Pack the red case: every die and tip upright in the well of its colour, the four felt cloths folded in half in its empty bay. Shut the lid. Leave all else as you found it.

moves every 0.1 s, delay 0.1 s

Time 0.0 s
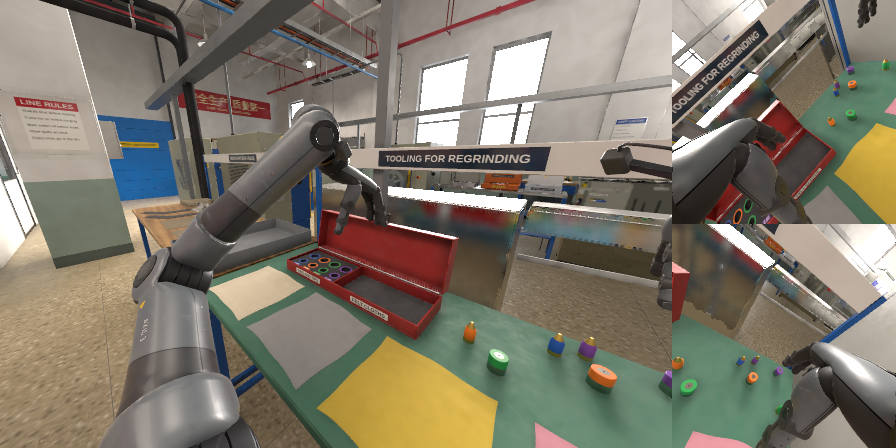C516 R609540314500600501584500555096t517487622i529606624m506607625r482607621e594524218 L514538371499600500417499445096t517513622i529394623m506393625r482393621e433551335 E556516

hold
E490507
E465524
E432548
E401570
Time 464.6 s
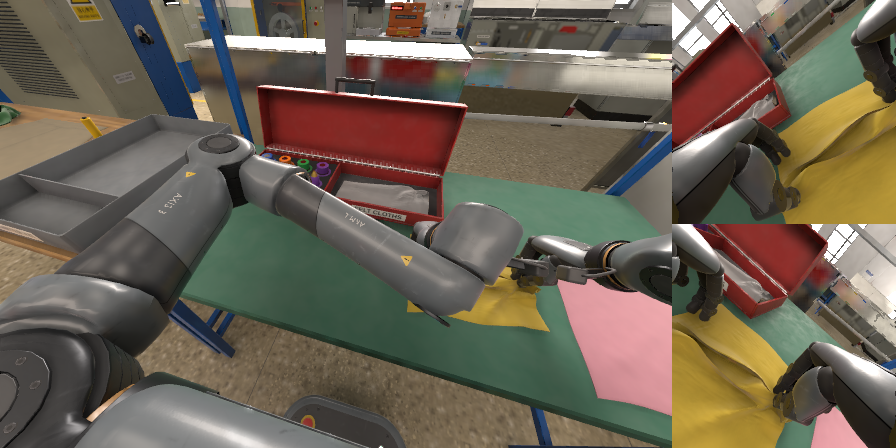C545 R592598307499600501518500598000t518539622i524552625m506549625r486543557e619526203 L547600315499600500483500402046t515485622i526422626m506423625r487460566e458550326 E514546

R498502498i498477489m500481488 L500504499
R499502498 L499504499i500501500
R499502498t505536481 L499503499m500501500
Ri498477489 L500503500t500499500
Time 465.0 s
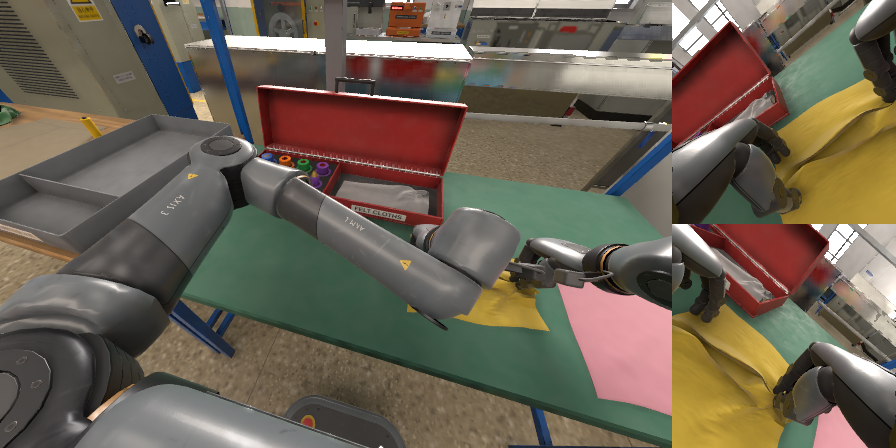C545 R591599306499600501518500598000t518538623i524552625m506549625r486543557e619526203 L547602314499600500483500402045t516484623i526422625m506423625r487460567e459551326 E514546

R499501499 L500502500i500501499
Rt505537480 L500501500
Rm500481487
hold
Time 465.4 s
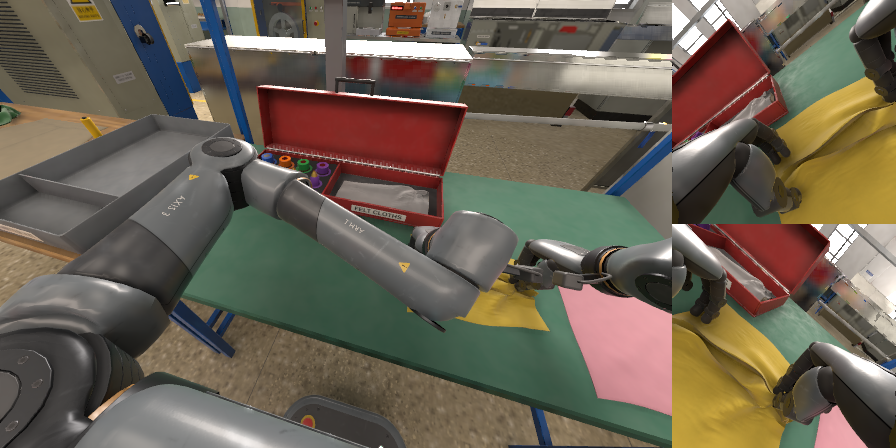C545 R591599306499600501518500598000t518538623i524552625m506549625r486543557e619526203 L547602314499600500483500402044t516484623i526424624m506423625r487460567e459551326 E514546

hold
L500501500
L500502500
L500503500
L500503500
L500503500
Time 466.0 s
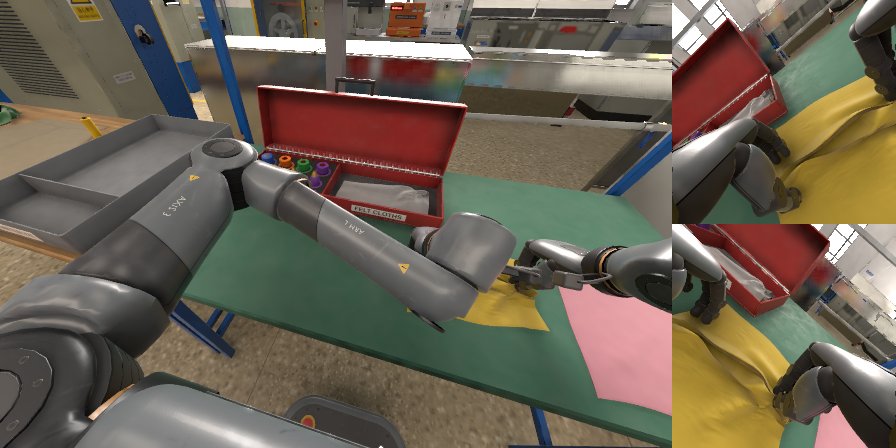C545 R591599306499600501518500598000t518538623i524552625m506549625r486543557e619526203 L547603314499600500483500402044t516484623i526424624m506424625r487460567e459552326 E514546

hold
L500503499
Lm500499500
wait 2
Lt500502500i500497500m500497500
L500503500t501508500i501491500m500490500
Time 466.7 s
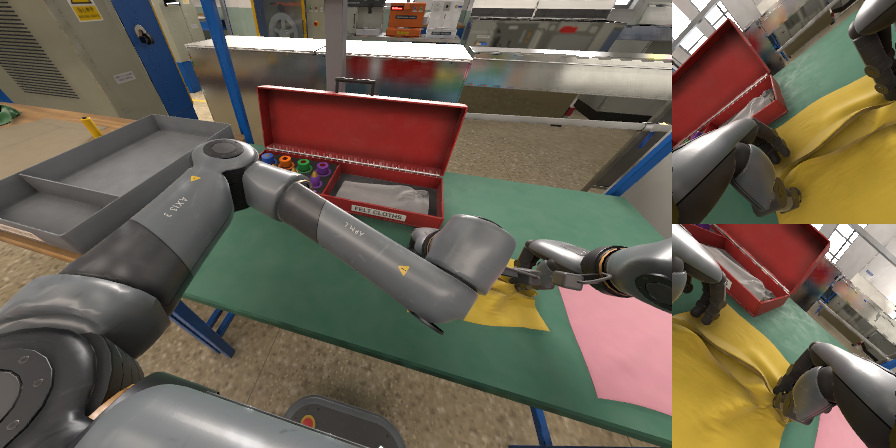C545 R591599306499600501518500598000t518538623i524552625m506549625r486543557e619526203 L548603314500600501483501401044t516484623i526423624m506423624r487460567e459552326 E514546

Lt501516500i502483500m500483500
Lt501524499i502476499m500475499
Lt501526498i502475498m500473499
Lt500516498i502479496m500477498
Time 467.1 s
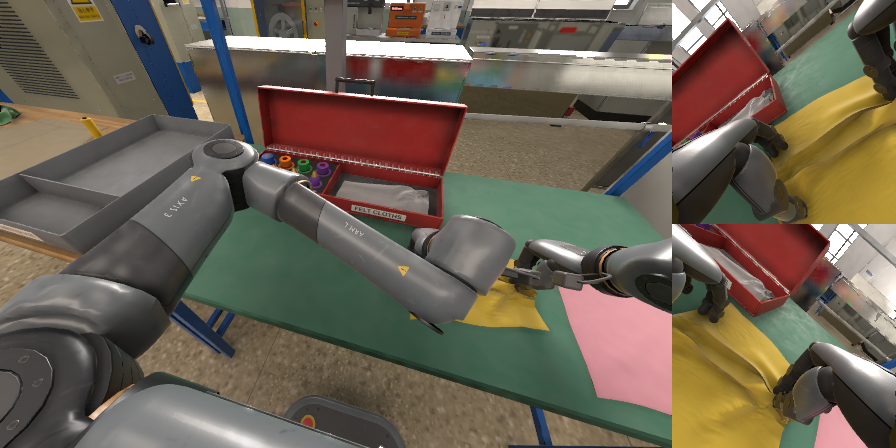C545 R591599306499600501518500598000t518538623i524552625m506549625r486543557e619526203 L548604314500600501483501402096t517511622i529397623m506400623r487460567e459552326 E514546

Lt500501500i500498500m500483498
Lt499493502i499506502m500491499
Li499509503m500497500
L500502500t500491502i499508502m500505502
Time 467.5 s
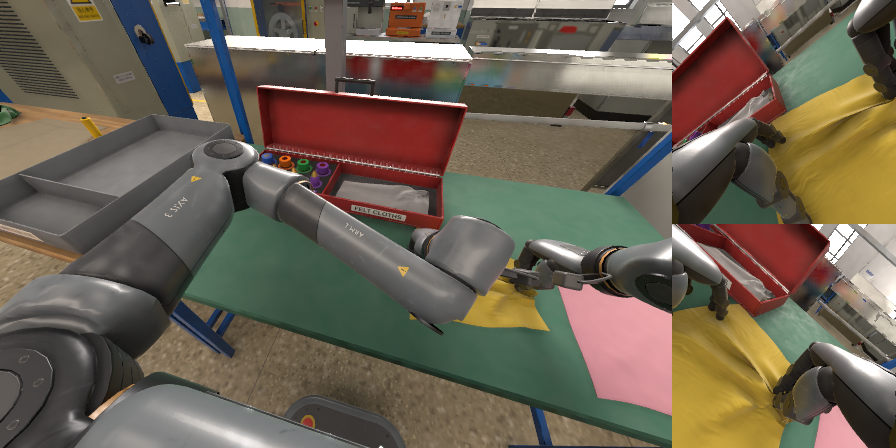C545 R591599306499600501518500598000t518538623i524552625m506549625r486543557e619526203 L548604314500600500483500402096t517509623i529398624m506388622r487460567e459552326 E514546

Lt500478504i499513503m500517503r500500497
L499503500t501464504i499520503m500525503
Lt501461502i499521502m500526502r500500497
L499504500t502470500m500518500r500500497
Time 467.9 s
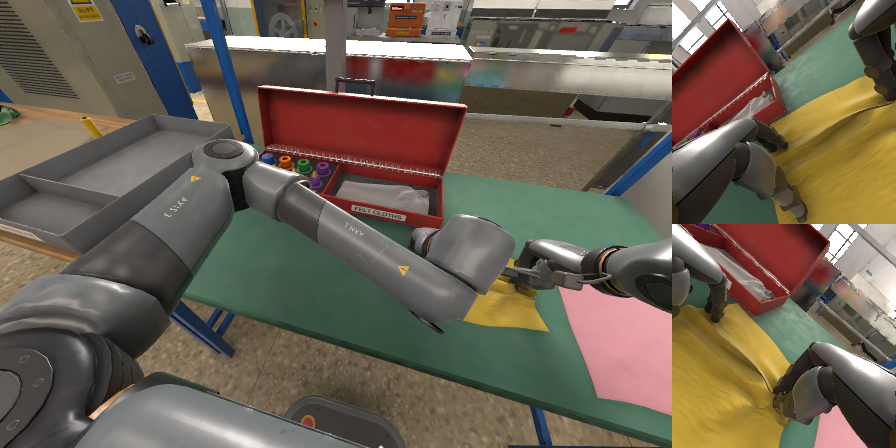C545 R591599306499600501518499598000t518538623i524552625m506549625r486543557e619526203 L548603314500600501483501402062t516488627i527413627m506406625r487460564e459552326 E514546

L500505501t502471495i498528495m500525497r500500497
L500505503t503469489i498526494m500525495r500500497
L501504503t502480493i499516496m500516498r500500497
L501502503t502489496i499506500m500509500
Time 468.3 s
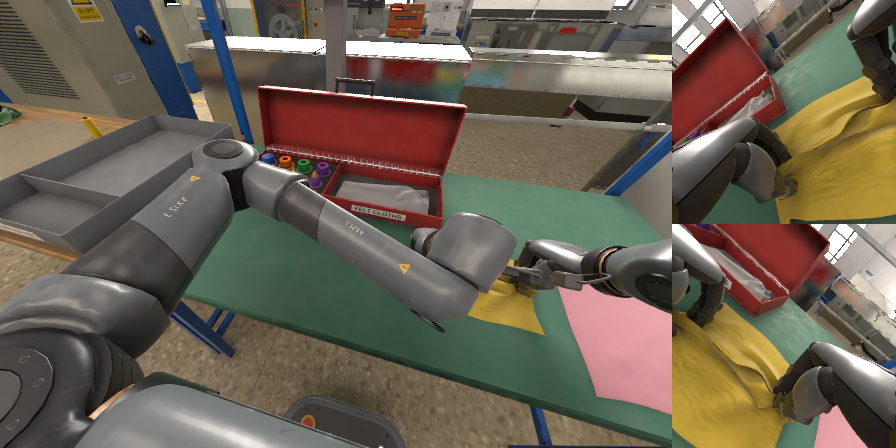C545 R591599306499600501518500598000t518538623i524552625m506549625r486543557e619526203 L548604314499600500483499402006t518460620i525440622m506435622r487460560e459552326 E514546

Lt500504502i500501502m500501502r500499497
L500500500t500506502i500499501
L501502500r500499499
Li500500501m500500501r500499501
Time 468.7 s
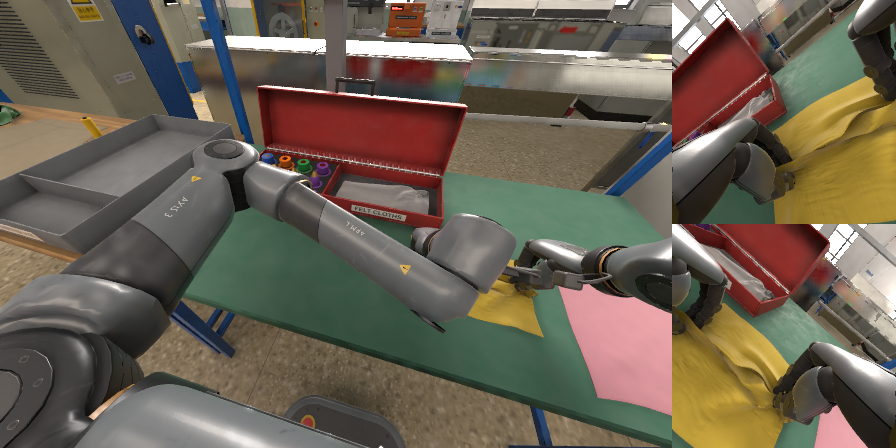C545 R591599306499600501518500598000t518538623i524552625m506549625r486543557e619526203 L548604314499600500483500402010t518465622i525441623m506436623r487459557e459552326 E514546

L501502500t500502501i500499501r500500503
Lt499503501r500500503
L501503500r500501503
Lr500501503
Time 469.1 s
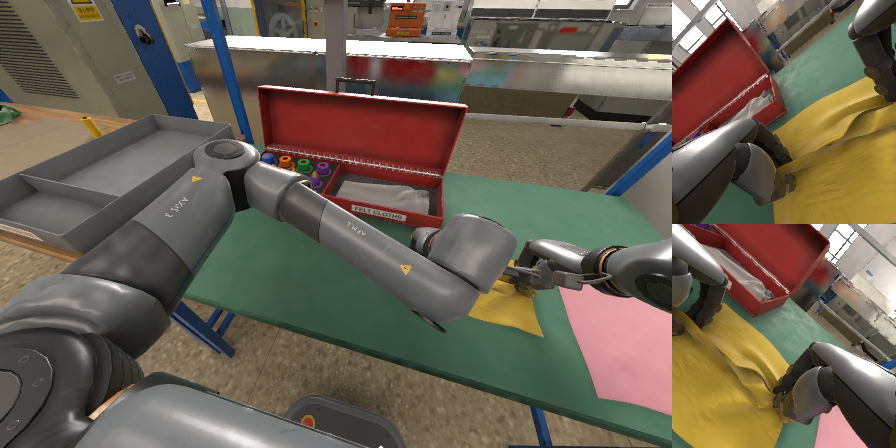C545 R591599306499600501518500598000t518538623i524552625m506549625r486543557e619526203 L548604315500600501483500401010t517466622i525442624m506437624r487459561e459552326 E514546

Lr500501503
L501503500t500502501
Lr500500502
Lm500498501
hold
Lt500505500i500497501m500496501r500500501
